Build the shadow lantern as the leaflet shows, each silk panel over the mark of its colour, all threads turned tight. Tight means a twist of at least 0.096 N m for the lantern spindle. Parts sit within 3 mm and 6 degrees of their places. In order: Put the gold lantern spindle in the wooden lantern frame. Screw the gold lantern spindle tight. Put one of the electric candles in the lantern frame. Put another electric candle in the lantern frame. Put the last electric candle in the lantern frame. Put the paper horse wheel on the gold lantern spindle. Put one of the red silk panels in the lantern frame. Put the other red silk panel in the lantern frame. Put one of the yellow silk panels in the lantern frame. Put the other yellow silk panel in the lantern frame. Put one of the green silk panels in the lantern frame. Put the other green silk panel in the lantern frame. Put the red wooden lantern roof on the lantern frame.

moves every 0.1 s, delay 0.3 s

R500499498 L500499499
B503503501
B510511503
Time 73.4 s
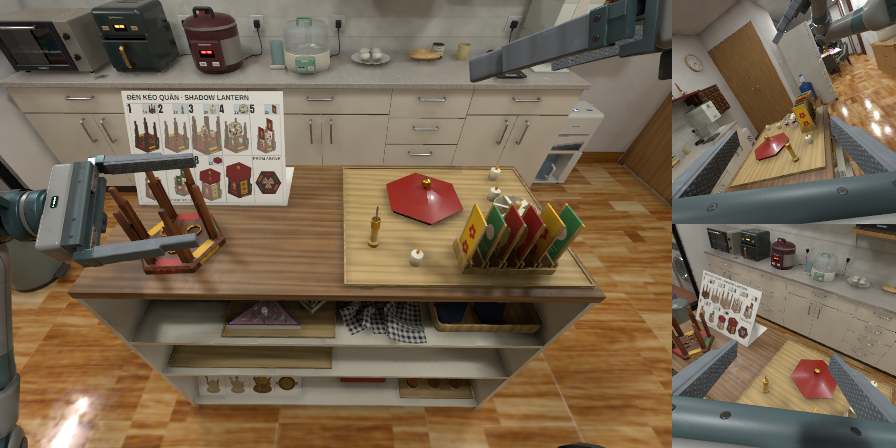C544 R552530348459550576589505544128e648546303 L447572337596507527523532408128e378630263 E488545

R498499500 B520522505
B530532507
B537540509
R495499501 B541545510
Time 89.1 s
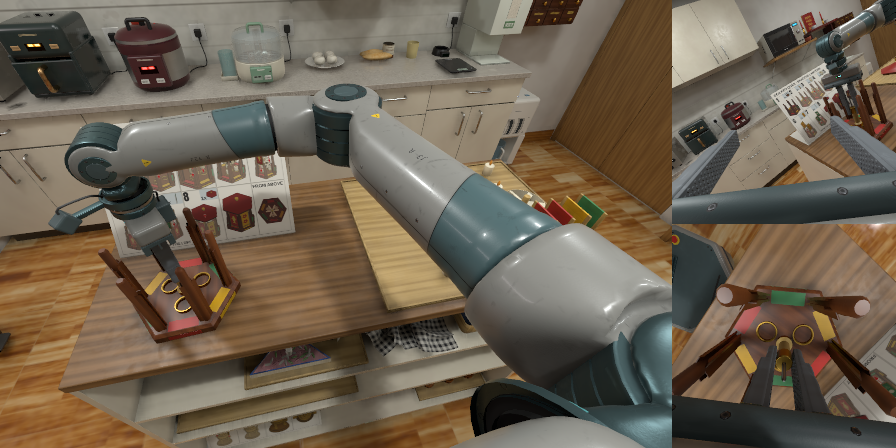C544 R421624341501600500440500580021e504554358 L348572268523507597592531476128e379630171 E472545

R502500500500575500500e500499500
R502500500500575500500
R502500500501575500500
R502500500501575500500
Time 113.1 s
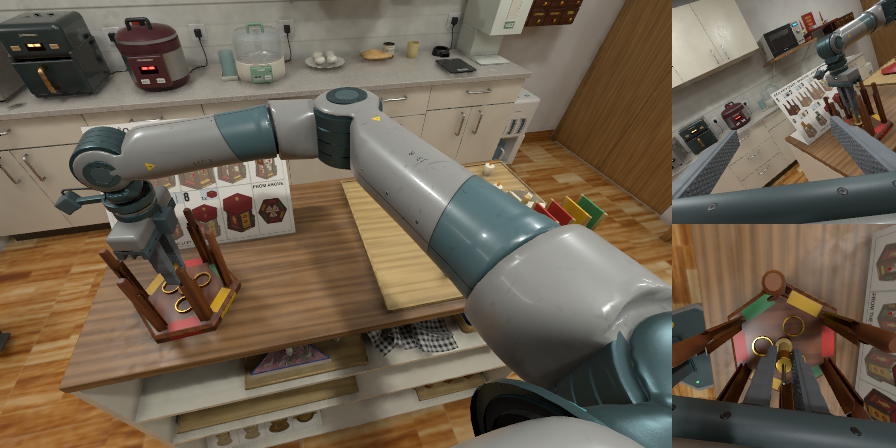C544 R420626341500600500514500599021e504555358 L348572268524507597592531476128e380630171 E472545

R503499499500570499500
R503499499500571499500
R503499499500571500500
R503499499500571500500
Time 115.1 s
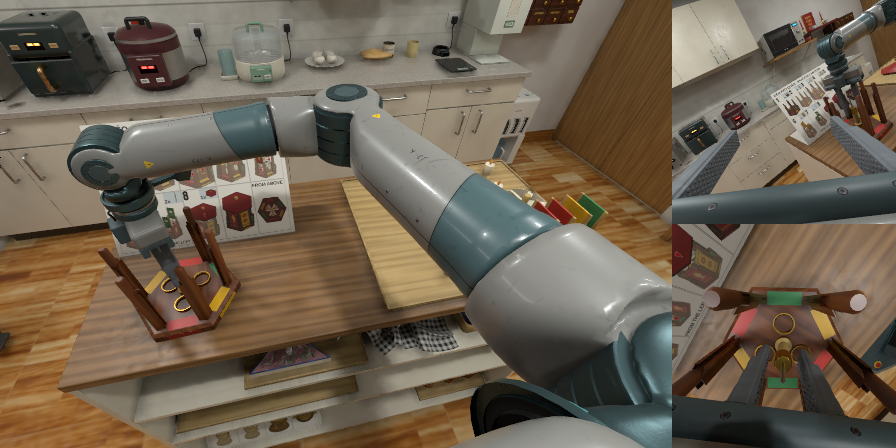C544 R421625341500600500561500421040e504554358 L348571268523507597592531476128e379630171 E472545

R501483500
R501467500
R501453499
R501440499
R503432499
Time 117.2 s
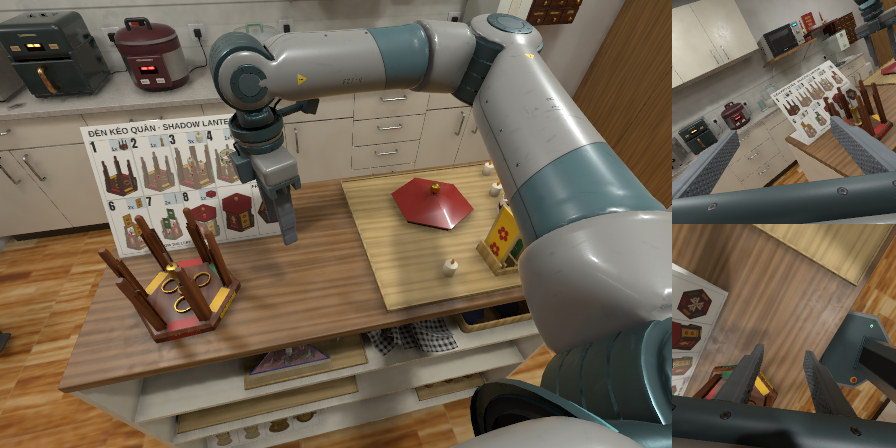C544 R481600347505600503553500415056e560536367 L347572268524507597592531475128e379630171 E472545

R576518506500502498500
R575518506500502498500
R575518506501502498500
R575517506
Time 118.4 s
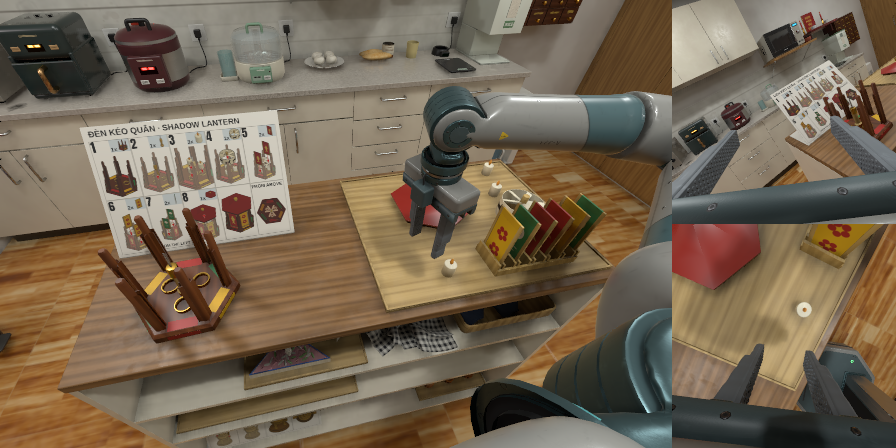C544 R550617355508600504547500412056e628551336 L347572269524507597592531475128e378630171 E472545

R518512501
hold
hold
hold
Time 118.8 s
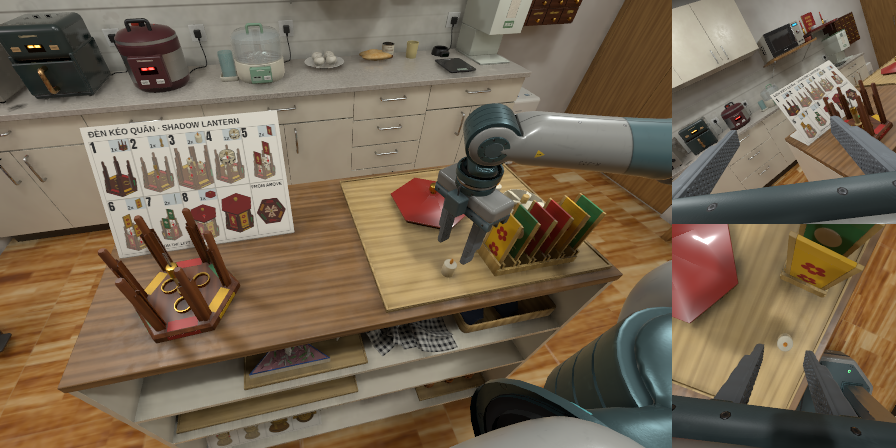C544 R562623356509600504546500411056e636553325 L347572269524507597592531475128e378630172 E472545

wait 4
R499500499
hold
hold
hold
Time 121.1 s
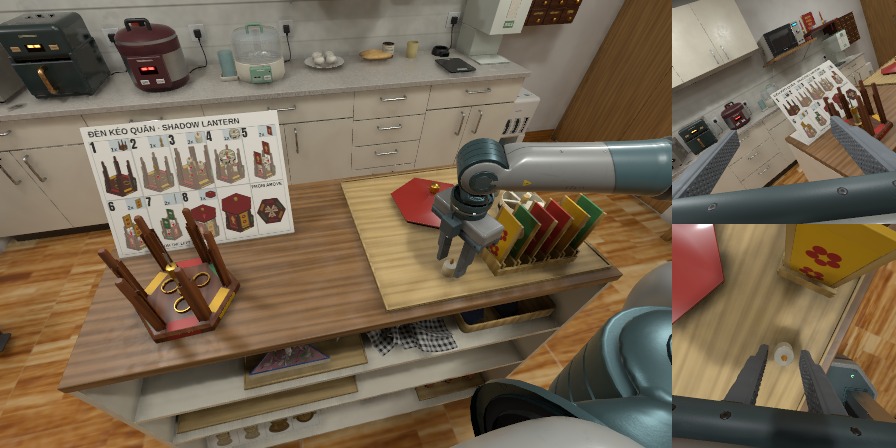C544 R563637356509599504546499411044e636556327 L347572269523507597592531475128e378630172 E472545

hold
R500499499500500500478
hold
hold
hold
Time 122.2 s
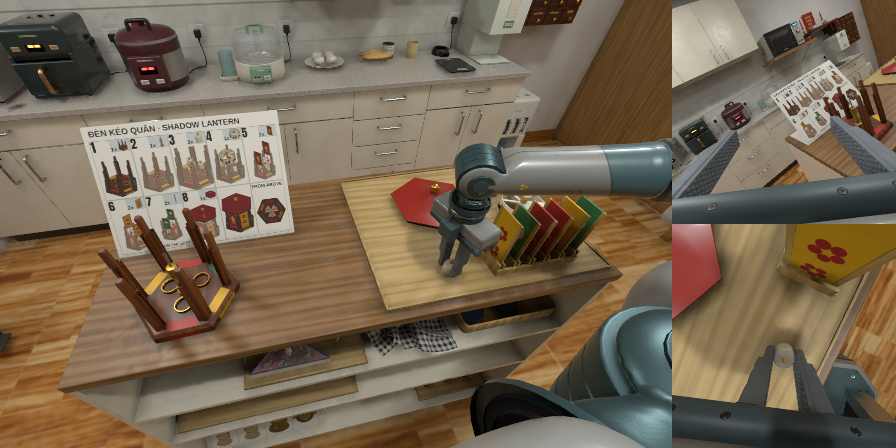C544 R562638356509599504546499411027e636556327 L347572269523507597592531476128e378630172 E472545

R469455498500496500500e479490527
R454455497500495500500e466487539 Le500499500
R442461496500496500500
R435467495500496499500
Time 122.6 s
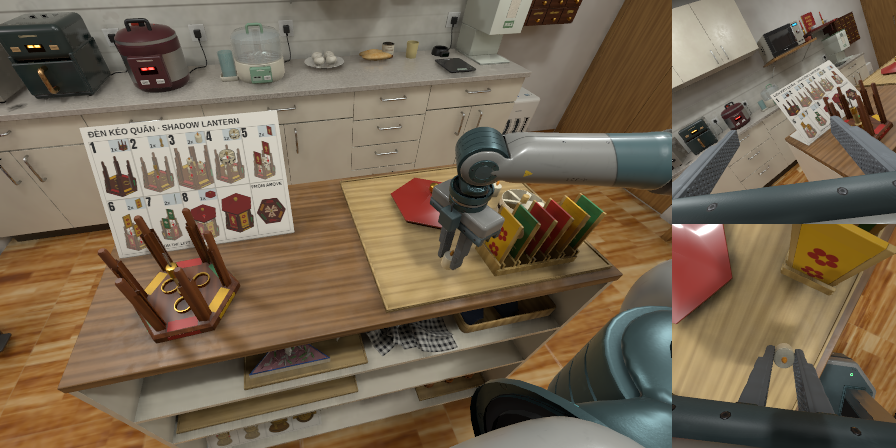C544 R558628356509599505548500412027e634554329 L347572269523507597592531476128e378630172 E472545

R432472494500496500500
R430476494500496500500e431485551
R429478494500496500500e427484547
R428478494500496500500e426482542
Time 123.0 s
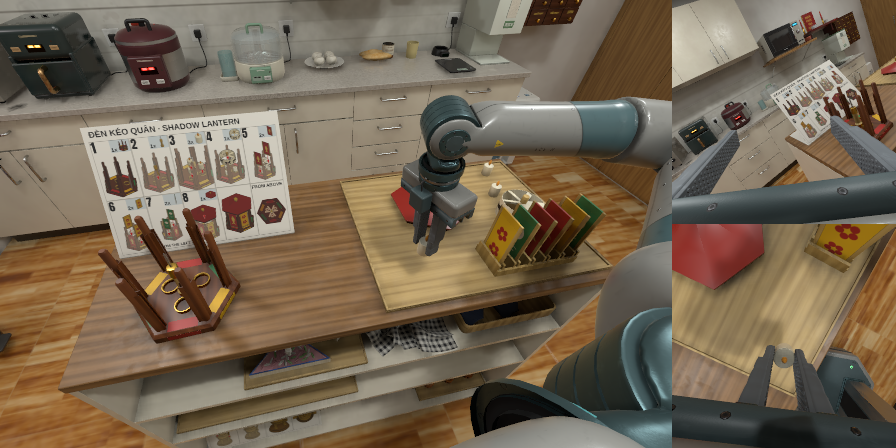C544 R539617355509599505552500414027e618550345 L347572269523507597592531476128e379630171 E472545

R428478494500495501500
R428479494500495501500
R428478494500495501500
R428479494500496501500
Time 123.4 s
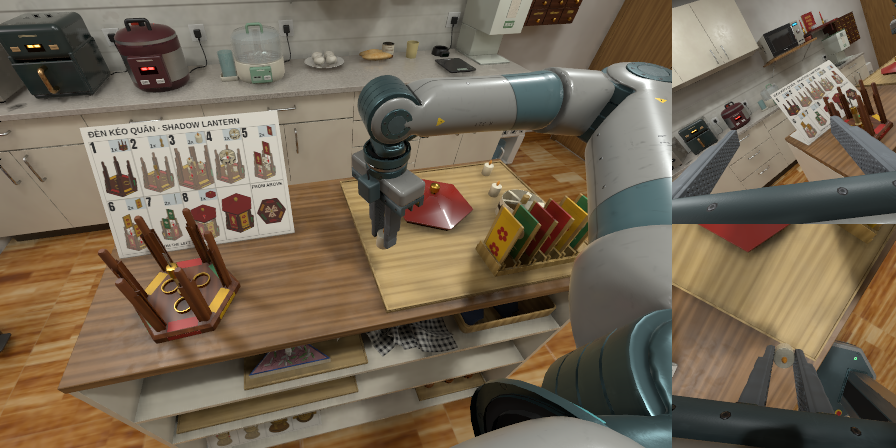C544 R517609353510599506555499417027e595544359 L347572269523507597592531476128e378630171 E472545

R428479495500496501500
R428479495500496501500
R429478495500496501500e426483506
R429478494500496501500
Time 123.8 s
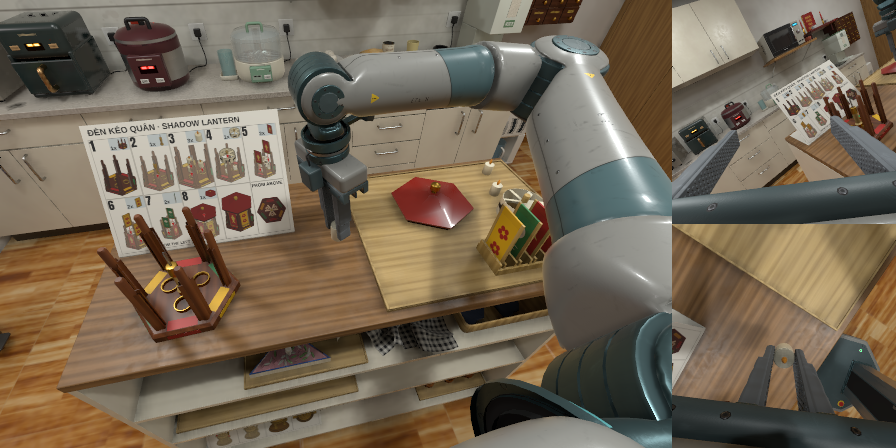C544 R494603352509599506559499419027e571539366 L347571268523507597592531476128e378630171 E472545

R429478494500496501500
R429479494500496501500e430471491
R429479495501496501500e431471487
R429479495501496501500e433475484
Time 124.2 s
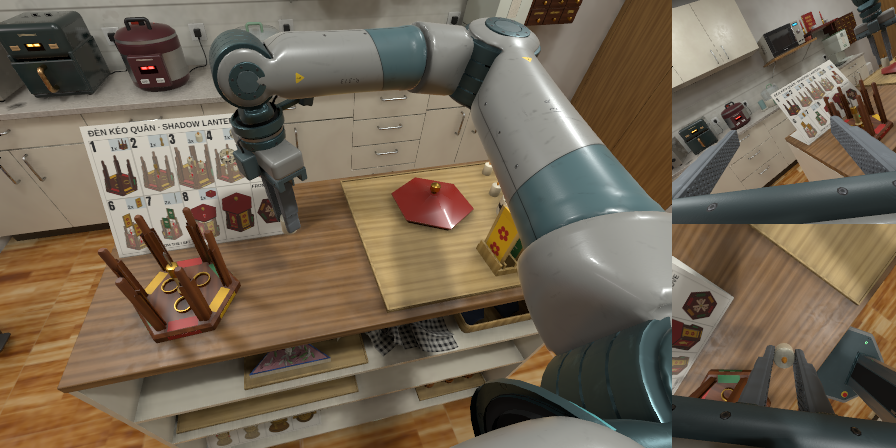C544 R472596350509599506563499422027e548535367 L347572268523507597592531476128e379630171 E472545

R429480495501495501500e433485482
R430483496501495501500e432490479
R434491496501495501500
R441499496501496501500
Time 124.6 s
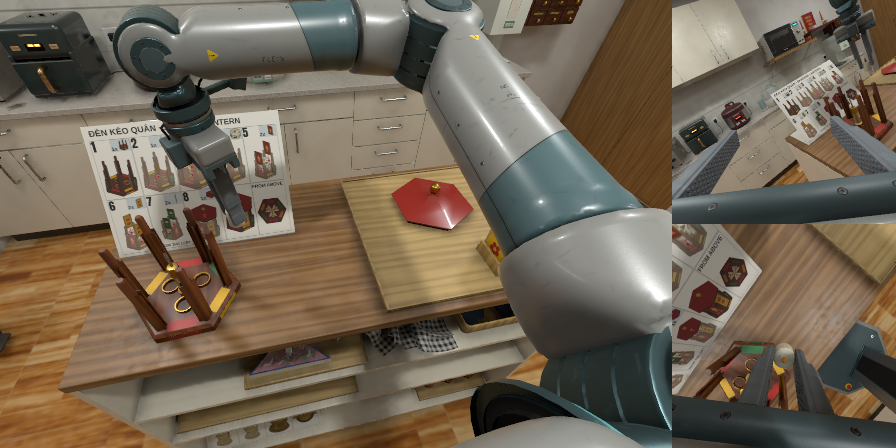C544 R449590348509599506566499425027e527527363 L348572268523507597592531476128e379630171 E472545

R457509497501496501500
R473514498
R488513500
R497507500500499501500
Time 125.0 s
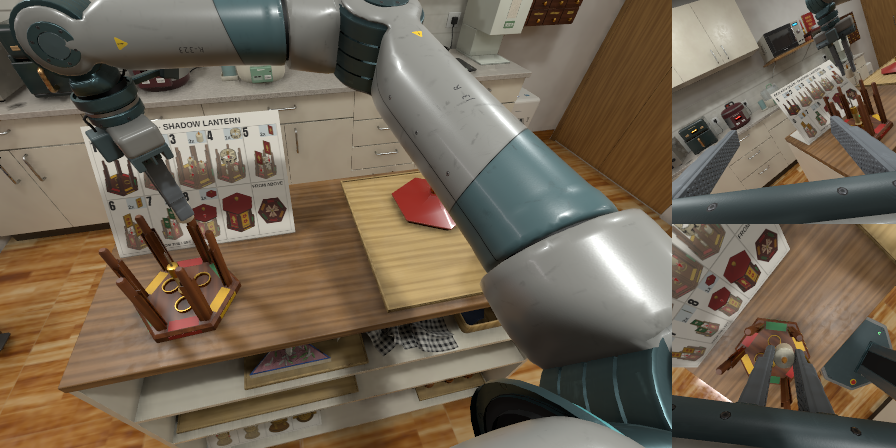C544 R430589347509599507570499428027e508526356 L348572268523507597592531476128e379630171 E472545

hold
hold
hold
hold
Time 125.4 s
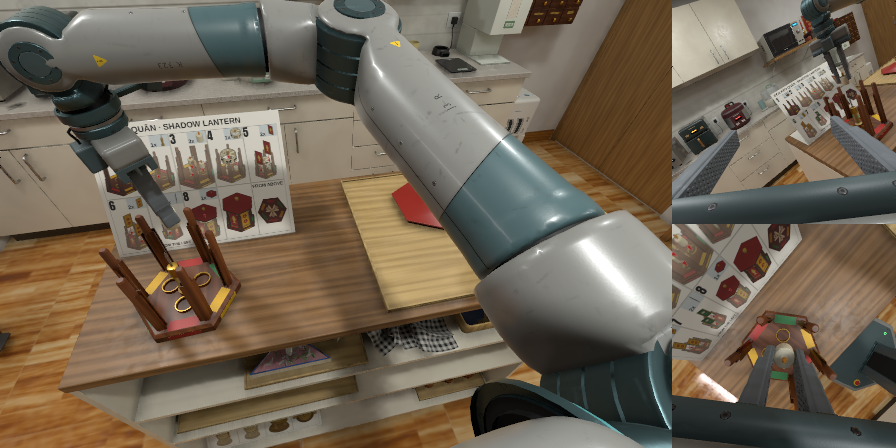C544 R426592347508599507571500429027e506528356 L348572268523507597592531476128e379630171 E472545

hold
hold
R503499500
hold
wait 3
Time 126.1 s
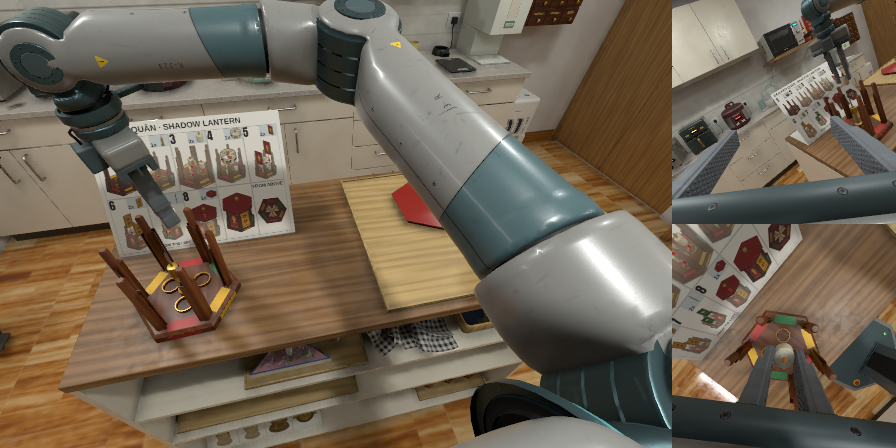C544 R427592347508599507571500430027e506528356 L348572268524507597592531476128e379630171 E472545

R502505500
R502512500
R502525500
R502535500
R502545499
R502551499500500501500
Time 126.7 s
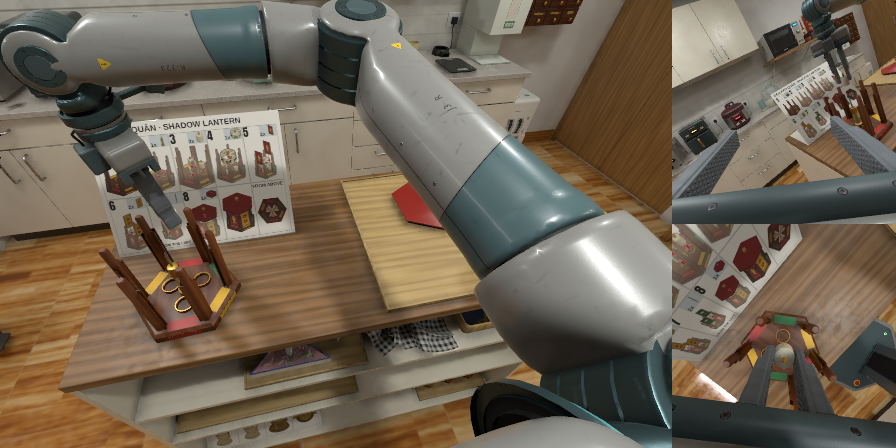C544 R427594347508599507571500429027e506530356 L348572268523507597592531476128e379630171 E472545

R502556499
R502557499
R502554499
R501549499
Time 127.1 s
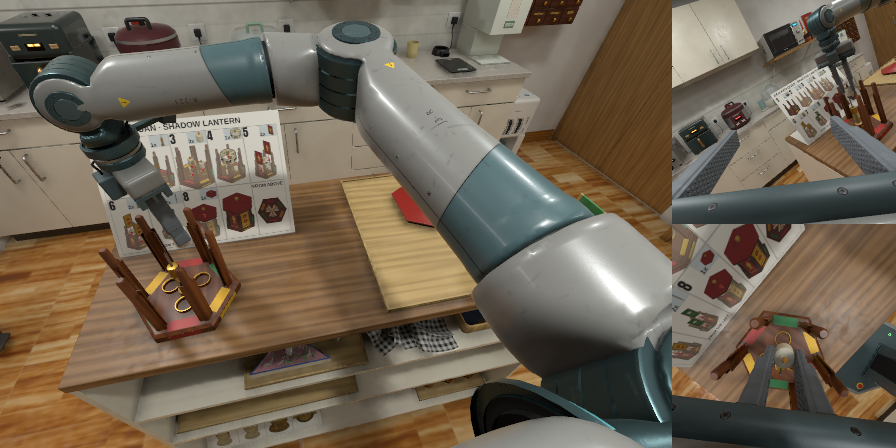C544 R427608347508599507571499429027e506539358 L348572268523507597592531476128e379630171 E472545

R501539499
R501529499
R501520500
R501515499
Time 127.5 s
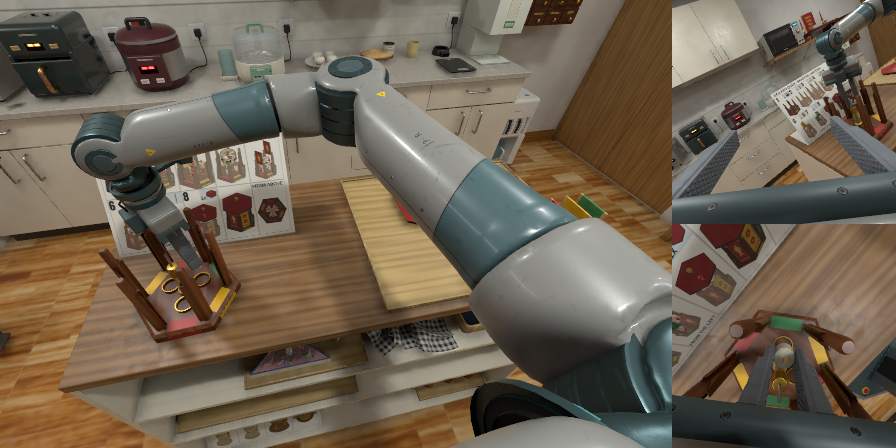C544 R427625347507599507571500429027e505548358 L348572268523507597592531476128e379630171 E472545

R502512500
R502510500
R502507500
hold
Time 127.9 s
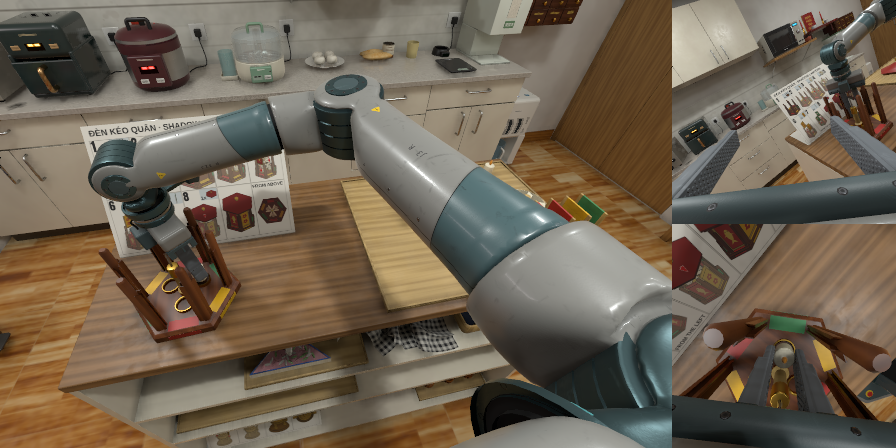C544 R427632347507599507571500430027e505552358 L348572268523507597592531476128e379630171 E472545

hold
hold
R501500499500501500513
hold
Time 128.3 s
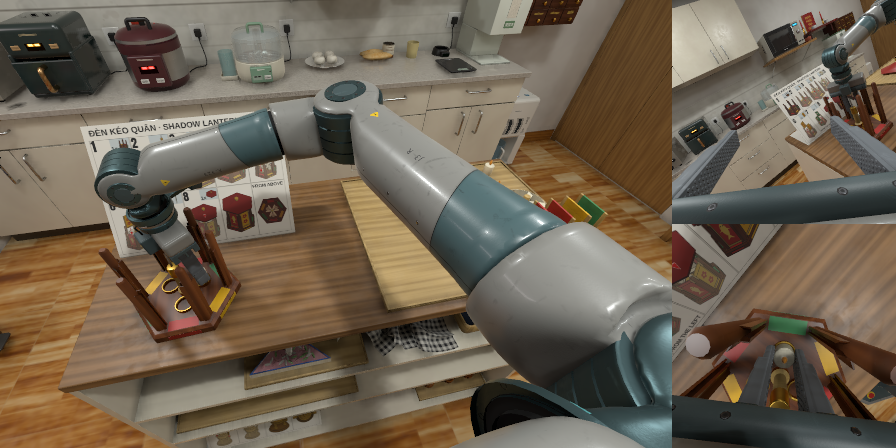C544 R427635347507599507571500429027e505553358 L348572268523507597592531476128e379630171 E472545

hold
hold
R501495500
R501487500
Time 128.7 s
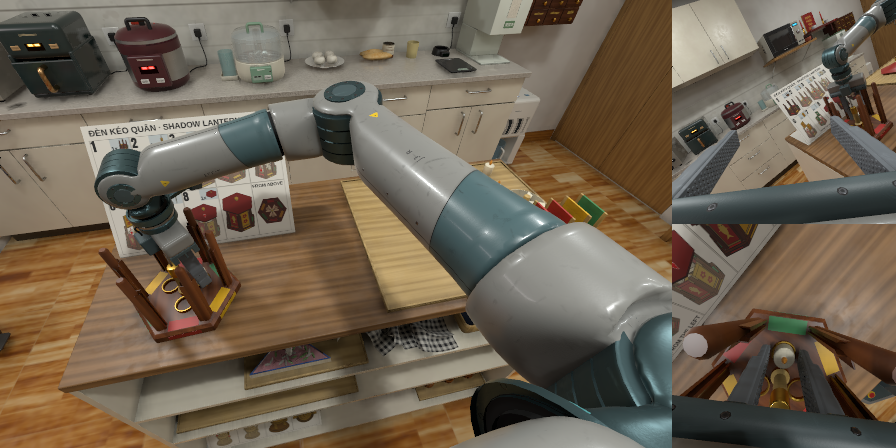C544 R427635347507599507570500429040e505553358 L348572268523507597592531476128e379630171 E472545

R501474500
R502458500
R502444500
R502432499
R501426499
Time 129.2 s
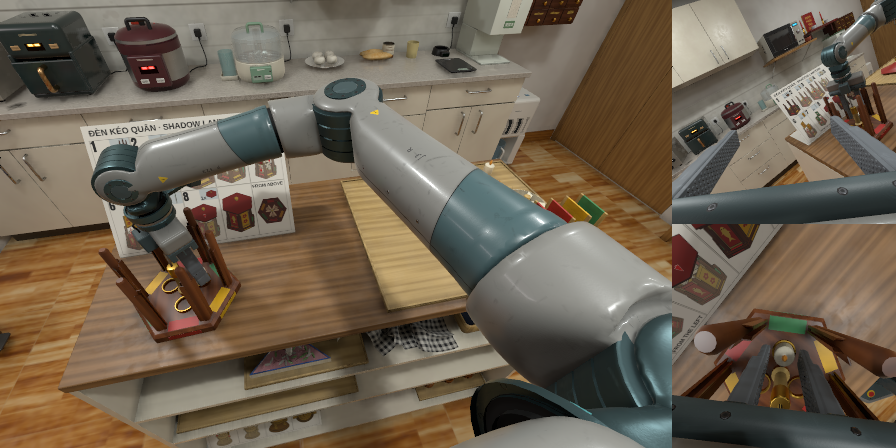C544 R427631347507599507570500429040e505550358 L348572268524507597592531476128e379630171 E472545

R501422499
R512432503500498500500
R532449512499496500500
R552470520498495501516
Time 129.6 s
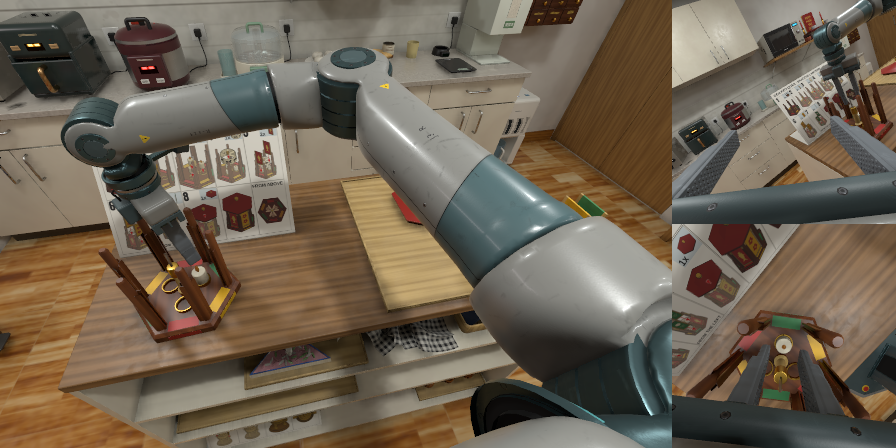C544 R427610347507599507570500429040e506537358 L348572268524507597592531476128e379630171 E472545

R566488527498495501500
R571499529498495501500
R572506529498495500500
R572508528498495500500
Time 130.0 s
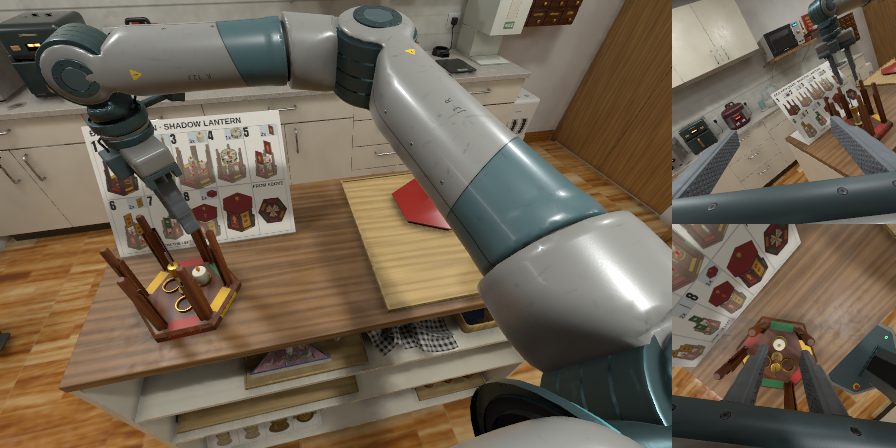C544 R436595352506600507573500432056e520531362 L348572269524507597592531476128e380630172 E472545

R572509528498495500500
R573510529499495501500e574510505
R573510529499495501500e573510501
R573510529499495501500e572511497
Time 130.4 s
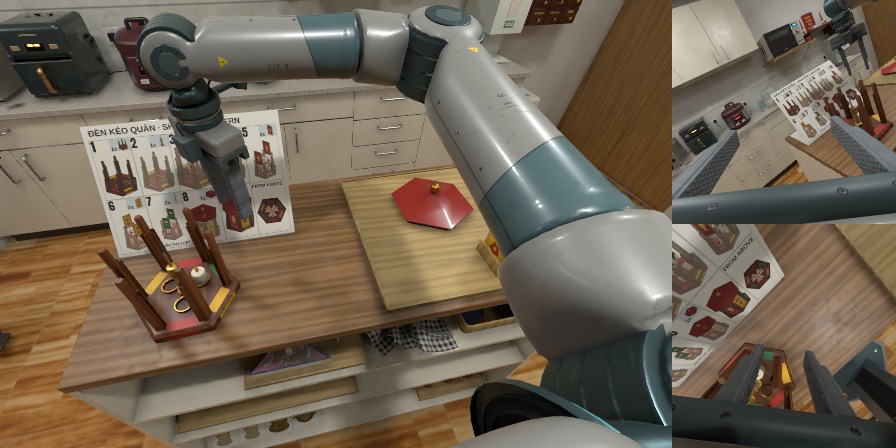C544 R458597361505600505577500436056e542534367 L348572268524507597592531475128e379630171 E472545

R572510529498496500500e571511493
R572510529498496500500
R572510529498495500500
R573510529498495500500
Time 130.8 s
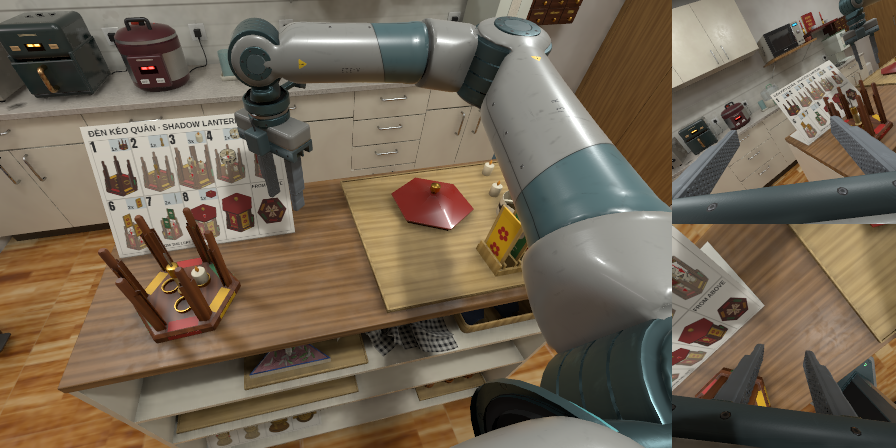C544 R480600370503600504580500440056e566537367 L347572268524507597592531475128e379630171 E472545

R573510529499495501500
R573510529499495501500
R573510529499495501500
R573510529499495500500e550509476
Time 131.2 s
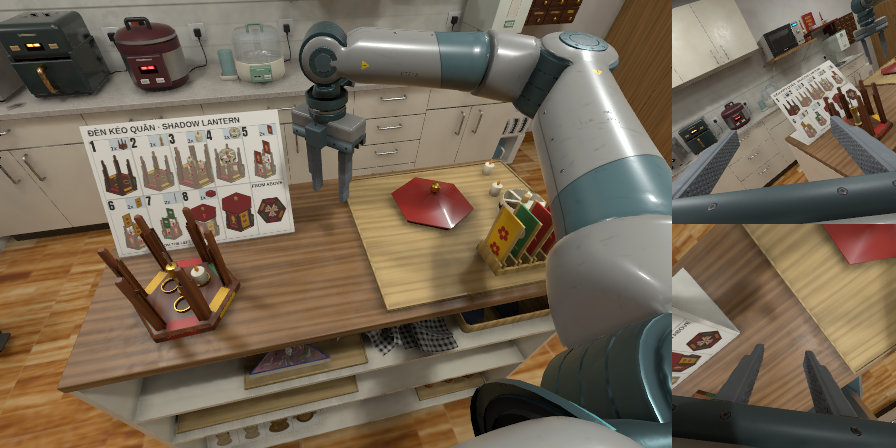C544 R502603379502600502583499444056e587541362 L347572268524507597592531475128e379630171 E472545

R572510529499495500500e545507476
R572510529499496500500
R572509529499496501500
R572509529499495501500
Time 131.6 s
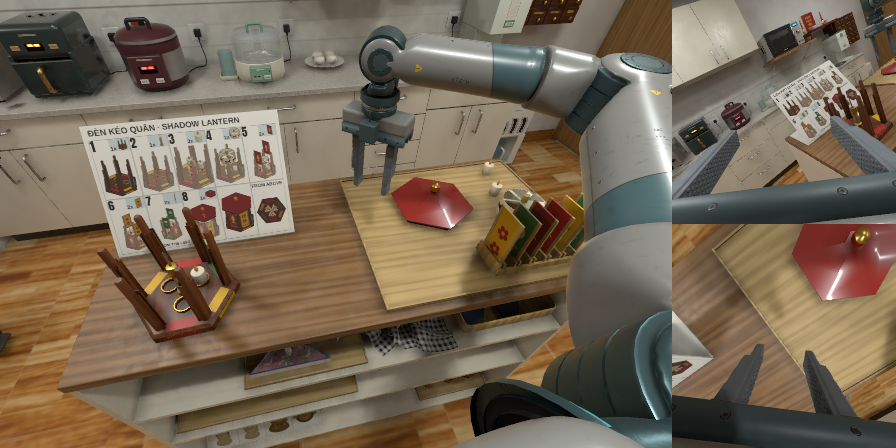C544 R524606389501600500586499449056e604545354 L347572268524507597592531475128e378630171 E472545

R572509529499495501500
R572510529499495500500
R572510529499495500500
R572510529499495500500
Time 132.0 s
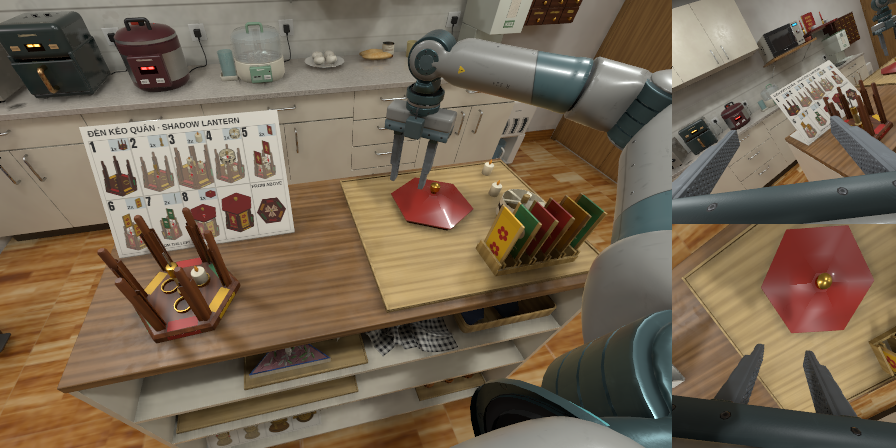C544 R546610398500600498589500454056e615548347 L347572268524507597592531475128e378630171 E472545

R572510528499495500500e513502488
R572510528499495500500
R572509529500496500500
R572509529500495500500
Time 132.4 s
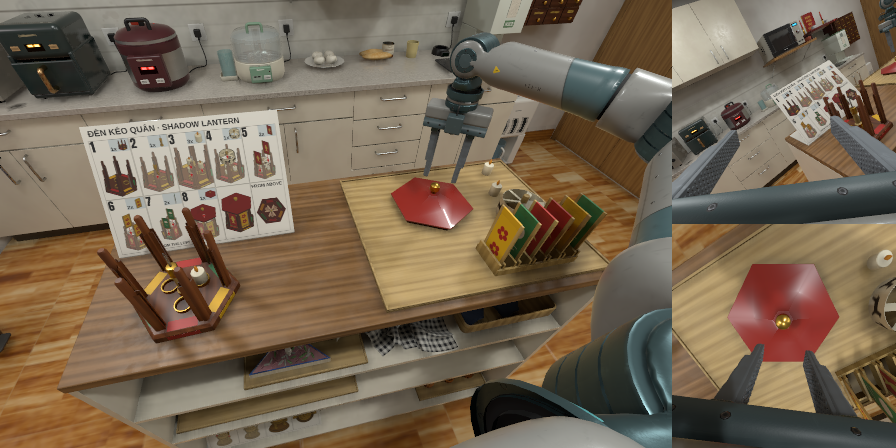C544 R568613408499600496591499459056e621550342 L347572269524507597592531475128e378630171 E472545

R572510529499495500500
R569511528499495500500
R564513526499496500500
R553515521500496500500
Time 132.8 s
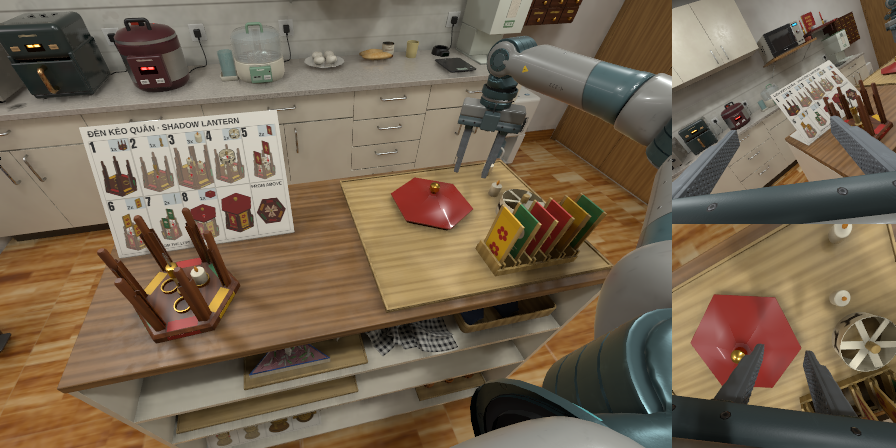C544 R591616417498600495593500463056e622550341 L347572269523507597592531476128e378630171 E472545

R539515515
R524513509
R512507505501499499500
hold
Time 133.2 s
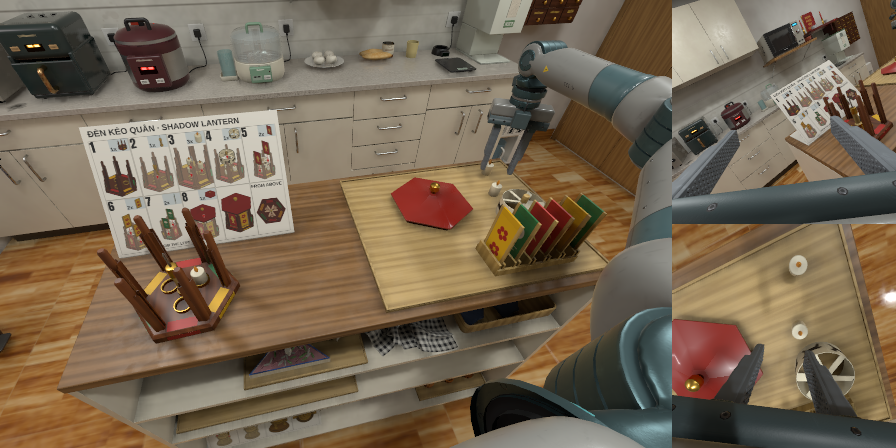C544 R610621425497600493595500468056e617552345 L347572269523507597592531476128e378630171 E472545

hold
hold
hold
hold
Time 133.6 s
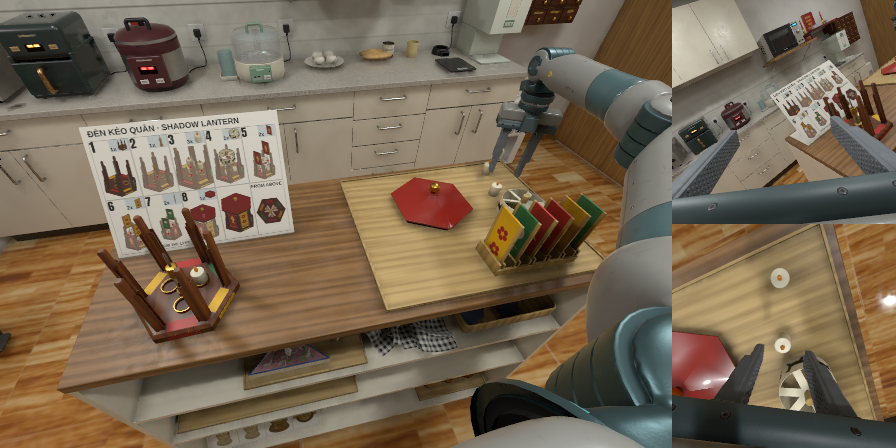C544 R615624427498600493595500469056e616553346 L347572268523507597592531476128e378630171 E472545

hold
R499498498
R498498498
hold
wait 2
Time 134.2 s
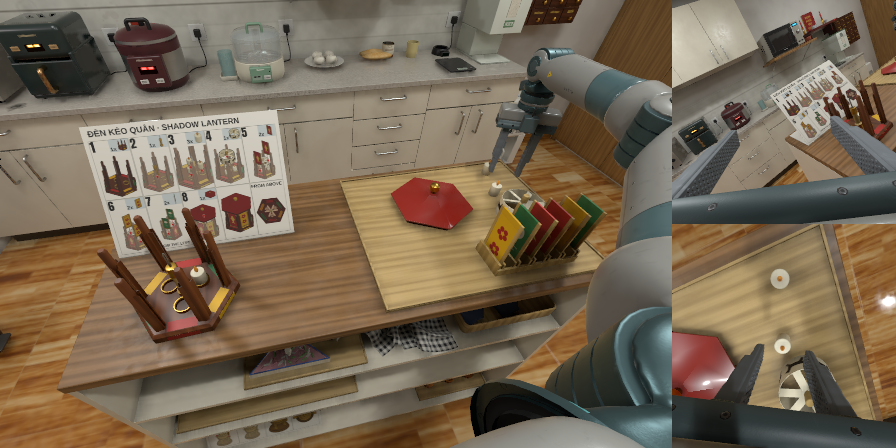C544 R614624427498600493595500469056e616553346 L347572268523507597592531475128e378630171 E472545

R499503498500499500488
R498508497
R498517497
R498523497
R499528498
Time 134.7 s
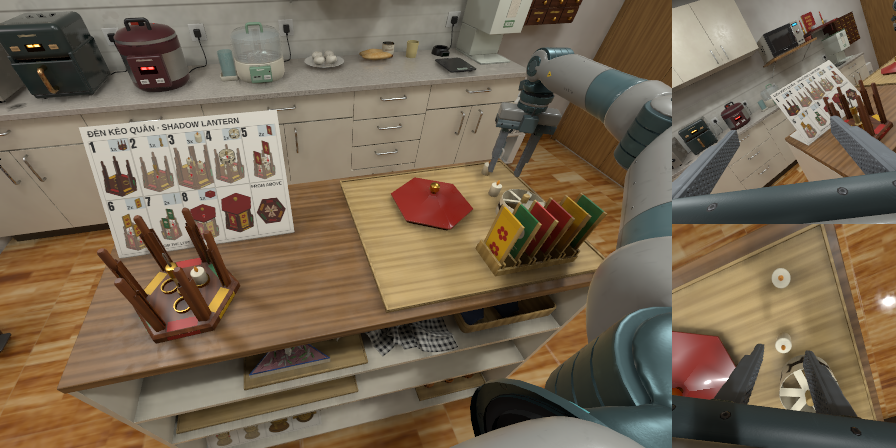C544 R614624427498600493595500469043e616553346 L347572269523507597592531475128e378630171 E472545

R499529498
R500525499
R500519498
R500511498
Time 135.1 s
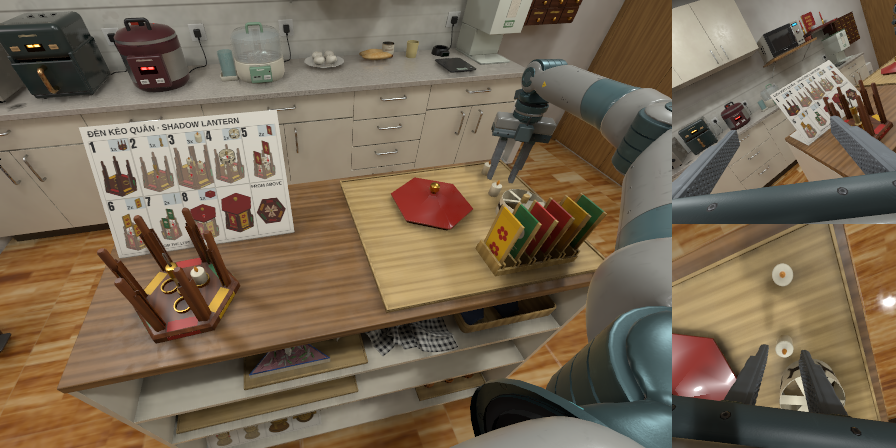C544 R614632426498600493595500470044e616556346 L347572269523507597592531475128e378630171 E472545

hold
R500501499
hold
R500499499500500500479
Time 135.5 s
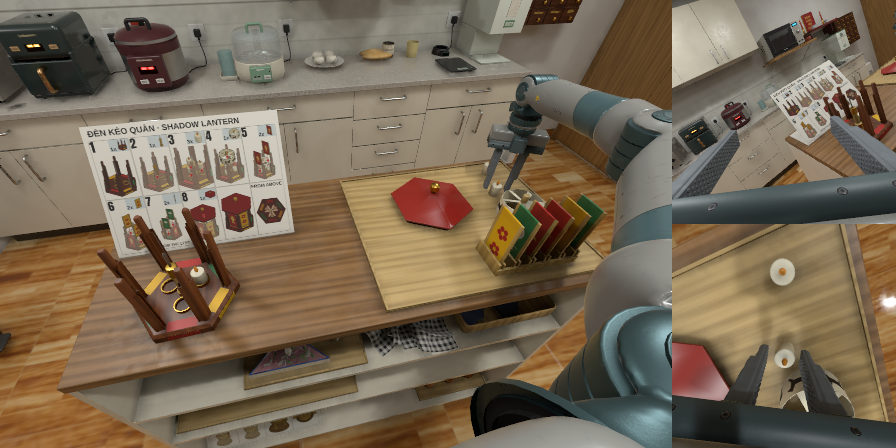C544 R613638426498600493595500470044e615558346 L347572268523507597592531475128e378630171 E472545

hold
hold
hold
hold
